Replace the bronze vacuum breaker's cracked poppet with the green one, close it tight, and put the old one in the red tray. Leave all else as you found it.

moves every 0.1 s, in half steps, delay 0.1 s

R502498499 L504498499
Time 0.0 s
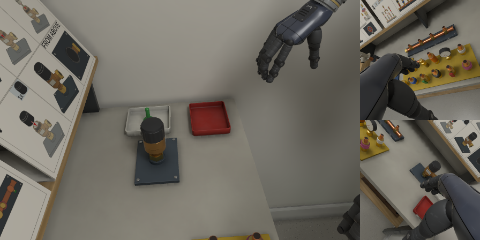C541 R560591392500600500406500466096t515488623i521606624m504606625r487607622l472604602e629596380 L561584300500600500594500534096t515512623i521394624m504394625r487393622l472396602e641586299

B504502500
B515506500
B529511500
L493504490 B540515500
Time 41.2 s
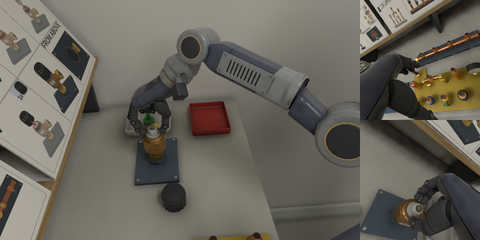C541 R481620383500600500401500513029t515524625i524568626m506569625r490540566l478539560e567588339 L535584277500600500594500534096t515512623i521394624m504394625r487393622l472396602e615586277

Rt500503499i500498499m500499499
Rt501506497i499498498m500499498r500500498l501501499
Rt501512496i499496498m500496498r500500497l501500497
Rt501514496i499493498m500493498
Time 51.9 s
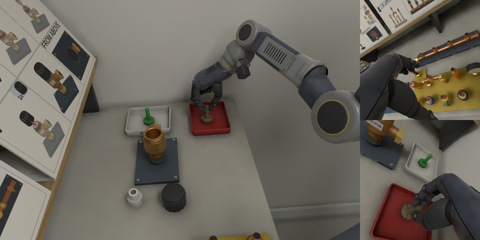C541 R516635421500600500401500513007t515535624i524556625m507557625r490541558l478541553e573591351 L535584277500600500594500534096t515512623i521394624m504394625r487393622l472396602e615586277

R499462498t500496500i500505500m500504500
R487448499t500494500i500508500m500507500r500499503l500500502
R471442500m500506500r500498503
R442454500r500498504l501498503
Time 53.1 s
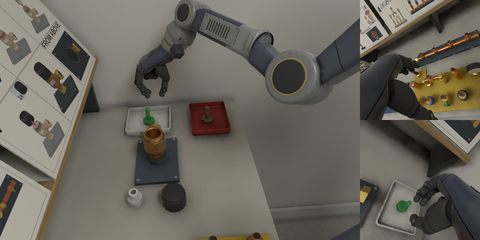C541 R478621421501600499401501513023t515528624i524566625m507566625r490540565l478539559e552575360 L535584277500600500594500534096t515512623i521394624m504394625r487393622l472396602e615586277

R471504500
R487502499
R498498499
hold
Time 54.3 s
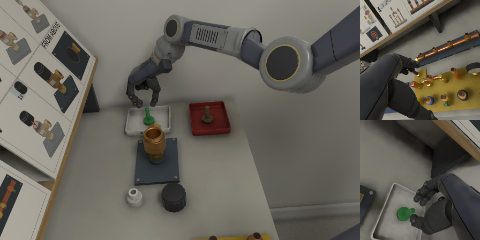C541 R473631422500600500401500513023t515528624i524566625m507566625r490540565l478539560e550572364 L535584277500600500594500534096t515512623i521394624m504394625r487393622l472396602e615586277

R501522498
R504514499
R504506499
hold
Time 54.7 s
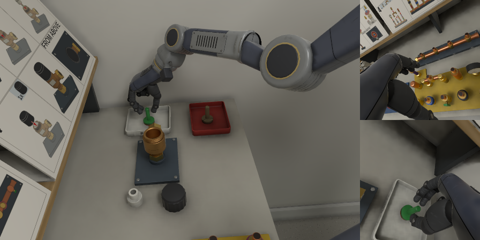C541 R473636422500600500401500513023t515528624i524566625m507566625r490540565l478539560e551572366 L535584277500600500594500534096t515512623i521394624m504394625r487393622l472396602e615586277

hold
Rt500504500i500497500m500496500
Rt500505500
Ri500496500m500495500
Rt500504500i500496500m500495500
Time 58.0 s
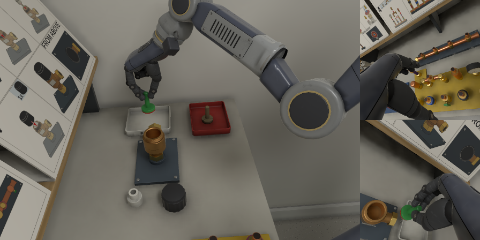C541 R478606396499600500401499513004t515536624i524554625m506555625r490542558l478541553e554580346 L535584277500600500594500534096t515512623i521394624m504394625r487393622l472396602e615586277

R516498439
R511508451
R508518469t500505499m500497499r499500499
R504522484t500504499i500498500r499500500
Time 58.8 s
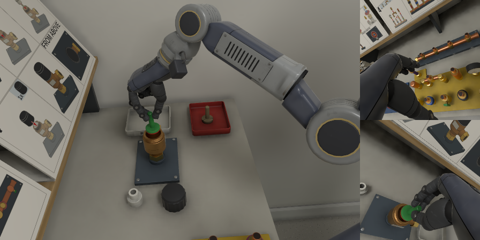C541 R481609383500600500401500513004t515535624i524554626m506555625r490542559l479540554e563586338 L535584277500600500594500534096t515512623i521394624m504394625r487393622l472396602e615586277

hold
R503502497501500504500
R503508497504500505500
R504512499
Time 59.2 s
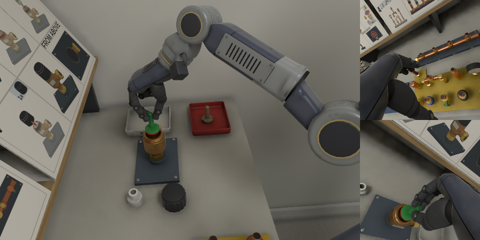C541 R481610383499600500401499513004t515535624i524554625m506555625r490542559l479540554e564586338 L535584277500600500594500534096t515512623i521394624m504394625r487393622l472396602e615586277

R502514499501500502500
R502516499
R504518499
R504520499
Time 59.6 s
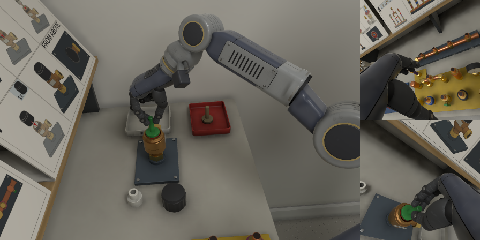C541 R481613383497600501401497513004t515535624i523554625m506554625r490542559l479540554e566587338 L535584277500600500594500534096t515512623i521394624m504394625r487393622l472396602e615586277

R501524498t500507498
R501522498
R501518498r500500499l500501499
R502512499t500505499m500498499
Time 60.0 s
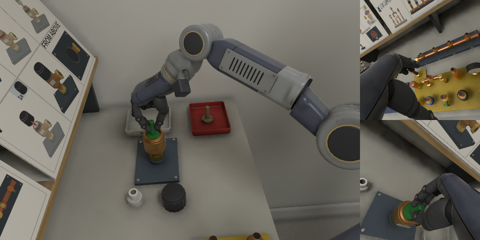C541 R480618383498600501401497513004t515535624i524554625m506555625r490542559l479540554e567588338 L534584277500600500594500534096t515512623i521394624m504394625r487393622l472396602e615586277

R504506499r500499500l501500500
Rr500500501l501499501
hold
hold
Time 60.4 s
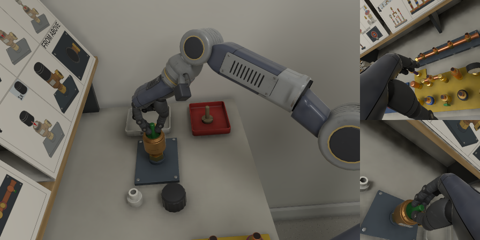C541 R481620383497600501401497513004t515535624i524554625m506555625r490542559l479540554e568589338 L535584277500600500594500534096t515512623i521394624m504394625r487393622l472396602e615586277

R500500500499500498500
R500502500499500496500
R502504499499500496500
R502504499
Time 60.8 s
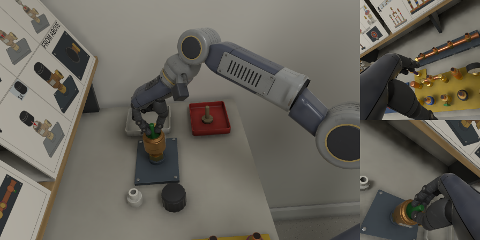C541 R480620383500600501401499513004t515535624i524554625m506555625r490542559l479540554e567588338 L535584277500600500594500534096t515512623i521394624m504394625r487393622l472396602e615586277

hold
hold
R503498497
hold
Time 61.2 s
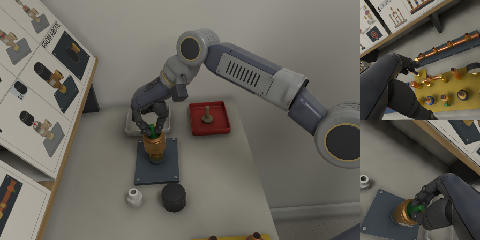C541 R480621383500600500401500513004t515535624i524554625m506555625r490542559l479540554e567588338 L535584277500600500594500534096t515512623i521394624m504394625r487393622l472396602e615586277

Rt500503499i500499500
Rt500501500m500499500
R502496499t500499500i500501500m500501500
R502494499t500498500i500502500m500502500
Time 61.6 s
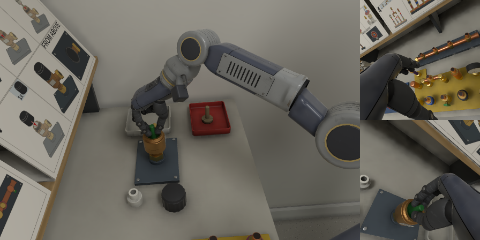C541 R480621383500600500401500513006t515534625i524555626m506555625r490542559l479540554e567588338 L535584277500600500594500534096t515512623i521394624m504394625r487393622l472396602e615586277

R502492499t500497500i500504500m500504500
R502480499t500496500i500505500m500505500e488492495
R501464496t500489500i500513500m500513500r500500502l500500502
R497452482i500513500m500512500
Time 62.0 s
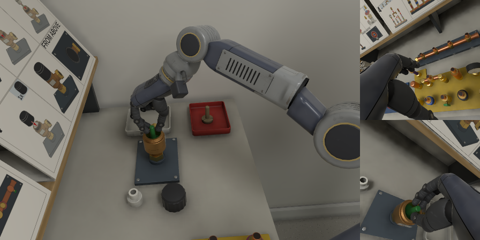C541 R480618383500600500401500513014t515531625i524559625m506560625r490542559l479540554e566588338 L535584277500600500594500534096t515512623i521394624m504394625r487393622l472396602e615586277

R493452467
R481478439m500504500r500500502l500500502
R474510420
R473528416r500500502
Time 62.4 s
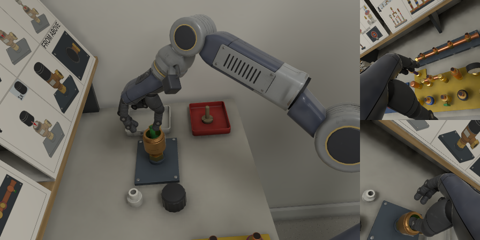C541 R477612373500600500401500513034t514522625i524571625m506571625r490542562l478540557e565586335 L535584277500600500594500534096t515512623i521394624m504394625r487393622l472396602e615586277

R472530423r500500502l500500502
R477530434
R482530445
R489534461r500499501l501499501
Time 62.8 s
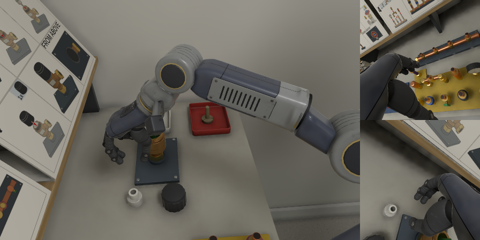C541 R471619357500600500401500513034t514522625i524571625m506571625r490542564l478540559e567587330 L535584277500600500594500534096t515512623i521394624m504394625r487393622l472396602e615586277

R495536476
R499532488r500499501
R501524496r500499501
R504512499
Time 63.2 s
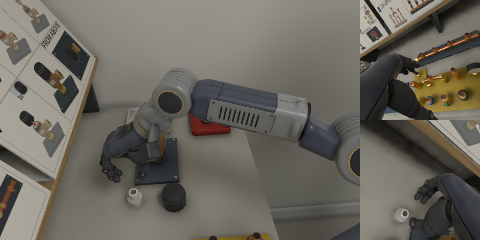C541 R469626353500600500401500513034t514522625i524571625m506571625r490541565l479539559e569588330 L535584277500600500594500534096t515512623i521394624m504394625r487393622l472396602e615586277

hold
hold
hold
R502510499
R502526499
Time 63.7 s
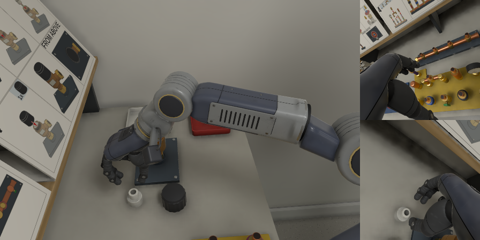C541 R469628353500600500401500513034t514522625i524571625m506571625r490540566l479539559e569588330 L535584277500600500594500534096t515512623i521394624m504394625r487393622l472396602e615586277

R502536499
R502538499
R504534501
R504528501
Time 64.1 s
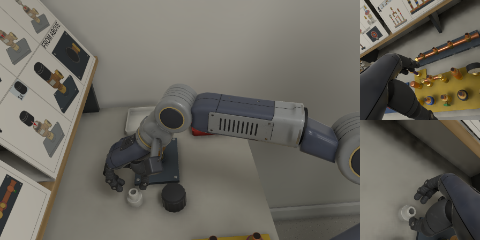C541 R469635353500600500401500513034t514522625i524571625m506571625r490540566l479539559e570588330 L535584277500600500594500534096t515512623i521394624m504394625r487393622l472396602e615586277

R502522499
R501516498
R501508498
hold
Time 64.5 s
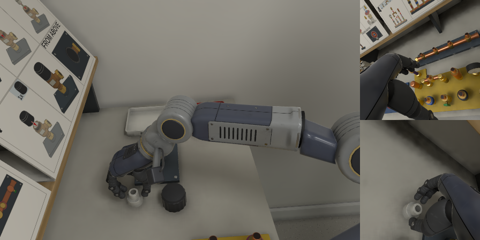C541 R469641353500600500401500513034t514522625i524571625m506571625r490540566l479539559e570589331 L535584277500600500594500534096t515512623i521394624m504394625r487393622l472396602e615586277

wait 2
Rt501509500i500491500m500492500
Rt501513500i500488500m500488500
Rt500513500i500488500m500488500
Rt500504499i500498499m500498499
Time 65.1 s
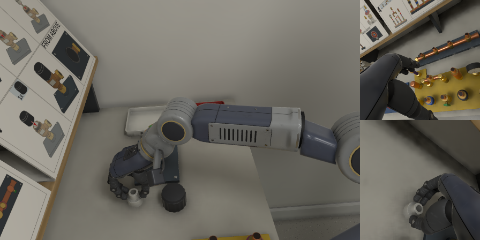C541 R469641353500600500401500513021t515528625i524564626m506565626r490540566l479539559e571589331 L535584277500600500594500534096t515512623i521394624m504394625r487393622l472396602e615586277

Rt501509497i499497498m500498498r500500498l500500498
Rt501514495i498495498m500495497r500500497
Ri499494498l501500497
Rt501513496i499492498m500493497r500500497
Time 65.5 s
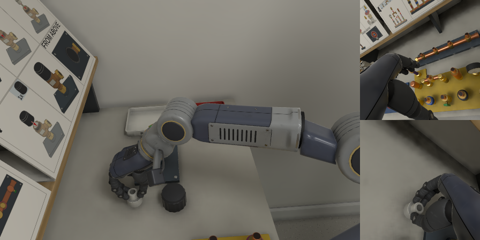C541 R469641353500600500401500513015t515532624i524562625m506563625r490540564l479539558e571589331 L535584277500600500594500534096t515512623i521394624m504394625r487393622l472396602e615586277

Rr500500497l501501497
hold
Rr500500497l500500498
R502488499l500500498
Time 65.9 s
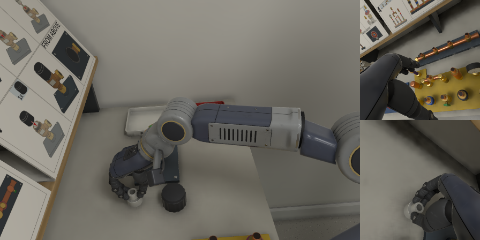C541 R469641353500600500401500513014t515533624i524562625m507563625r490540561l479540555e571589331 L535584277500600500594500534096t515512623i521394624m504394625r487393622l472396602e615586277

R502472499r500501497l500500498
R502452499
R504436499l500501498
R504420501r499501498e484490488
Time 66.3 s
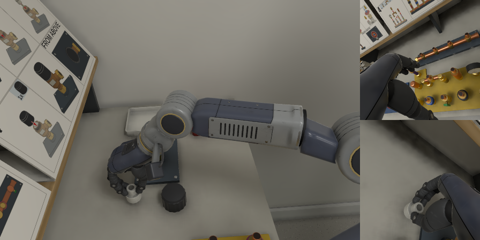C541 R469636353500600500401500513014t515533624i524562625m507563625r490541558l479540553e570589331 L535584277500600500594500534096t515512623i521394624m504394625r487393622l472396602e615586277

R506406507
R510404522
R518410543r500502499l500501500
R525428559
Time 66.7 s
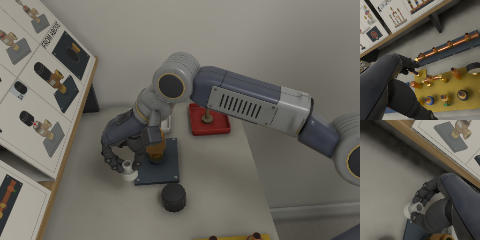C541 R470617355500600501401500513014t515533624i524561625m507563625r490541556l478541551e567587329 L535584277500600500594500534096t515512623i521394624m504394625r487393622l472396602e615586277

R529450575
R530468577
R530478571
R527488561
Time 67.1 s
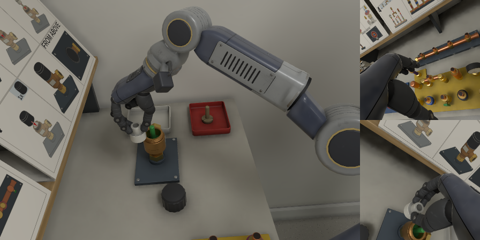C541 R476605371500600500401500513014t515533624i524561625m507563625r490543556l478542551e562585333 L535584277500600500594500534096t515512623i521394624m504394625r487393622l472396602e615586277

R523500552
R516510535
R509520518
R504518507
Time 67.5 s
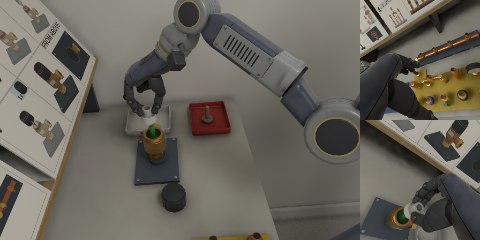C541 R480605382500600500401500513014t515533624i524561625m507563625r490543556l478542551e561585337 L535584277500600500594500534096t515512623i521394624m504394625r487393622l472396602e615586277

R504508501
hold
hold
R501498498
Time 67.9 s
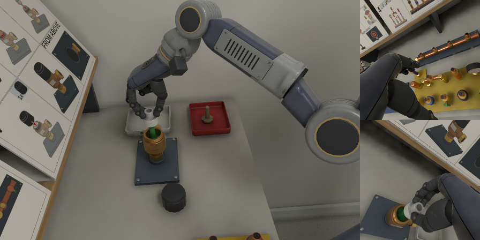C541 R481607383500600500401500513014t515533624i524561625m507563625r490543556l478542551e562585338 L535584277500600500594500534096t515512623i521394624m504394625r487393622l472396602e615586277

R503502497501498502500
R505506496501498504500
R505510496499500504500
R505512496
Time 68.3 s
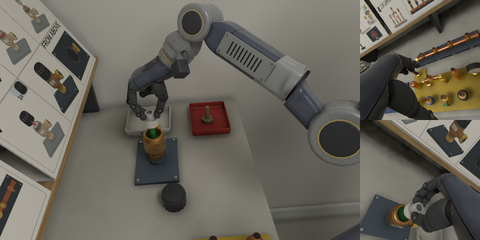C541 R481609383498600501401498512014t515533624i524561625m507563625r490543556l478542551e563586338 L535584277500600500594500534096t515512623i521394624m504394625r487393622l472396602e615586277

R504516499
R502520499
R502524499
R504526499
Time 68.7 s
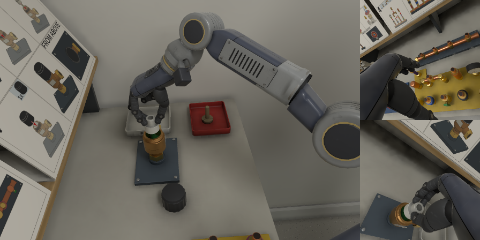C541 R481613383498600500401498512014t515533624i524561625m507563625r490543556l478542551e566587338 L535584277500600500594500534096t515512623i521394624m504394625r487393622l472396602e615586277

R504526499
R502526499
R502520499
R504512499
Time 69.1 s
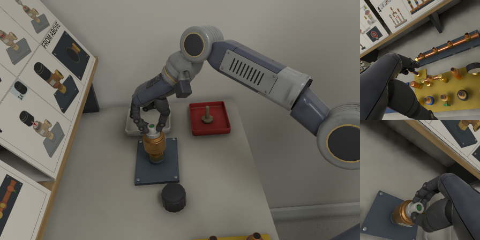C541 R481620383498600500401498512014t515533624i524561625m507563625r490543556l478542551e568588338 L535584277500600500594500534096t515512623i521394624m504394625r487393622l472396602e615586277

hold
R501500498
hold
hold
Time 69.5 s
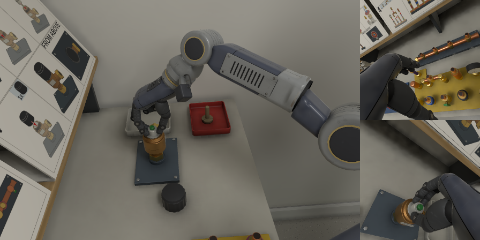C541 R481621383498600500401498512014t515533624i524561625m507563625r490543556l478542551e568589338 L535584277500600500594500534096t515512623i521394624m504394625r487393622l472396602e615586277

hold
Rt501506498i499496499m500497499
R502494499t500501500i500500501m500499500
Rt500499500i500502500m500502500
R504492499t500498500i500503500m500503500
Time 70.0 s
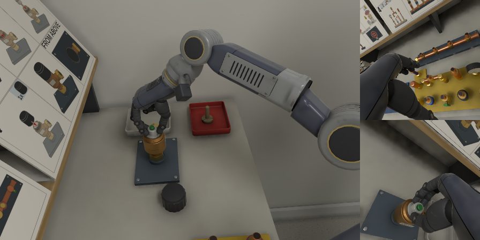C541 R481620383498600500401498512017t515531624i524562626m507563625r490543556l478542551e568589338 L535584277500600500594500534096t515512623i521394624m504394625r487393622l472396602e615586277

R504482499502498499500t500497500i500504499m500504500
R503468497501494498500t500492500i500508500m500508500r500499502l500499501e482490497
R505454488501488498500t500484500i500515500m500515500r500497503l500500503e478486496
R508450477501482496500t500478500i500522500m500521500r500499505l500499503
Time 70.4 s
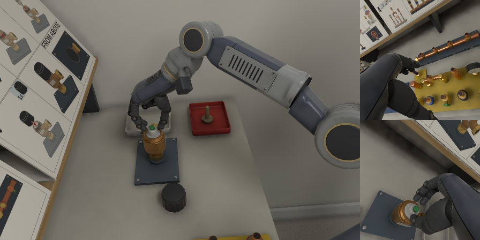C541 R481614382499600501400499507034t515523625i524571626m507572625r490542557l478541552e566587337 L535584277500600500594500534096t515512623i521394624m504394625r487393622l472396602e615586277

R515468458502470491500t500480500i499519500m500518500r500499503l501497504
R521492440503458487500r500501505l501498505
R525514427503452487500r500499505l500500503
R527524420503454487500r500499505l500501503
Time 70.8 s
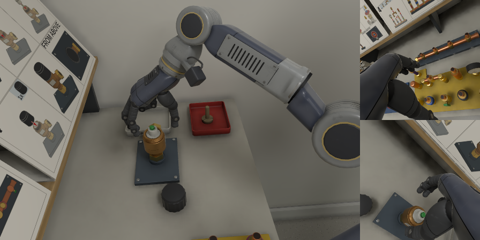C541 R485611372505600503402506483071t515504625i523590626m507590625r490541562l479539557e565586337 L535584277500600500594500534096t515512623i521394624m504394625r487393622l472396602e615586277

R529526424503458487500l500500502
R525526433501462489500
R518526447500468492500
R515526463500476494500l501500500
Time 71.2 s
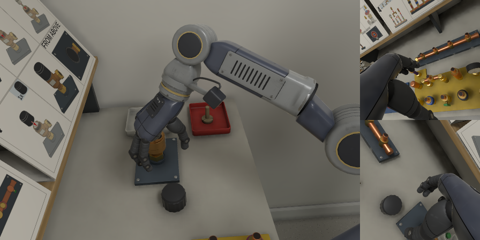C541 R490617356512599508413515454072t515503625i523590626m507590625r490540566l478539559e569588336 L535584277500600500594500534096t515512623i521394624m504394625r487393622l472396602e615586277

R511528474501486496500
R508530483
R506528490
R503520495
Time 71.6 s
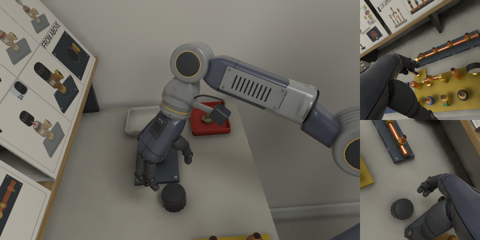C541 R492625351515598510417518446072t515503625i523590626m507590625r490540566l479539559e572590335 L535584277500600500594500534096t515512623i521394624m504394625r487393622l472396602e615586277

R502510499
R502502499
hold
hold
R502514499
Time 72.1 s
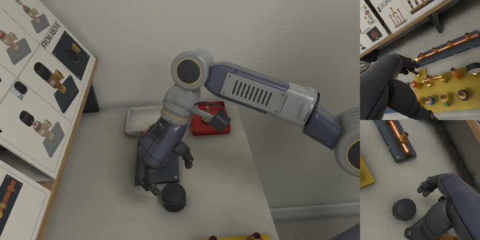C541 R492626351514598510417517447072t515503625i523590626m507590625r490540566l479539559e573590335 L535584277500600500594500534096t515512623i521394624m504394625r487393622l472396602e615586277

R502532499
R502544499
R502548499
R502544499
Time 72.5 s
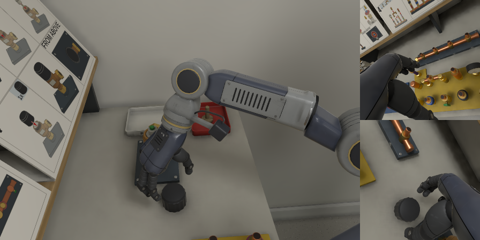C541 R492632351515598509417517447072t515503625i523590626m507590625r490540566l479539559e574591336 L535584277500600500594500534096t515512623i521394624m504394625r487393622l472396602e615586277

R504536499
R504528499
R503520497
R501510498
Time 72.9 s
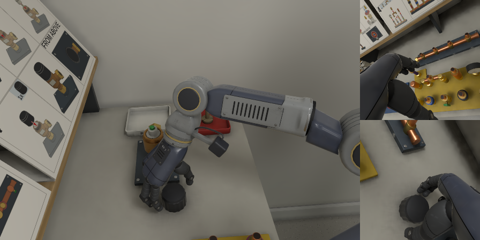C541 R492641351515598509417518447072t515503625i523590626m507590625r490540566l479539559e576592336 L535584277500600500594500534096t515512623i521394624m504394625r487393622l472396602e615586277

hold
R502498499
hold
Rt500504500i500497500m500496500
Rt500511500i500490500m500488500
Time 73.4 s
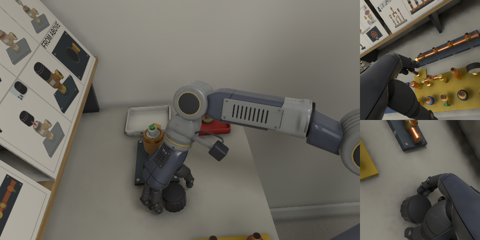C541 R492643351514598509417517447071t515504625i523590626m507590625r490540566l479539559e576592336 L535584277500600500594500534096t515512623i521394624m504394625r487393622l472396602e615586277

Rt500511500i500490500m500488500
Rt500511500i500490500m500488500
Rt500505500i500490500m500499500
Rt500510499i500497499m499496499r500500499l500500499
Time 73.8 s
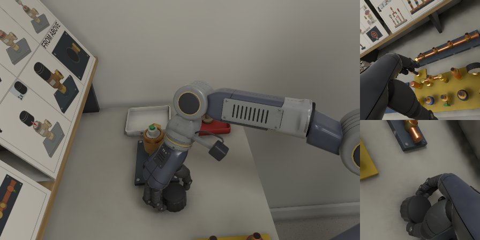C541 R492643351514598509417517447053t515512625i523580626m507579626r490540566l479539559e576592336 L535584277500600500594500534096t515512623i521394624m504394625r487393622l472396602e615586277

Rt501523496i499493498m499490497r500500497l500500497
Rt503532493i499488498m499485496
Ri499486498r500500497
Rt502532492i499482497m500481495r500500497l501501498
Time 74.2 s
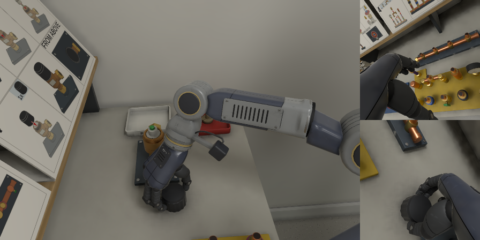C541 R492643351514598509417517447050t515515624i524580625m506579625r490540563l479539557e576592336 L535584277500600500594500534096t515512623i521394624m504394625r487393622l472396602e615586277

Rl501501498
Rr500500497l501501498
Ri498483497r500500497l500500498
R502496499500498500500
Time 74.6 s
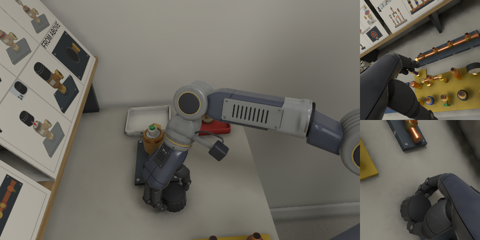C541 R492643351514598509417517447049t515515624i524579625m506579625r490540560l479540554e576592336 L535584277500600500594500534096t515512623i521394624m504394625r487393622l472396602e615586277

R502480499500494500500r500501497l500500498
R502462499500488500500
R501442498500482500500
R502424499500476500500r499501499l500501499
